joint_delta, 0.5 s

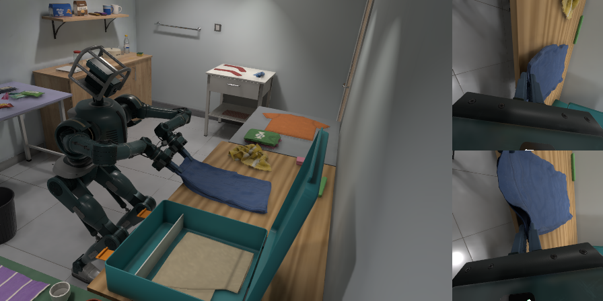R joints 105 32 -110 128 -143 71 17, 476 -46 833, 77 21 -61, 62 -1 78, 6. L joints 79 37 -84 130 -148 94 164, 476 95 832, 78 -2 -62, 60 -24 76, 6. Torso joints 209. Base. Camera 1016 -1310 1646, -22 87 -45, 95 29 9

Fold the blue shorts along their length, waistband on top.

R600511567405740446345499 L583475598405673522402495 B500500500
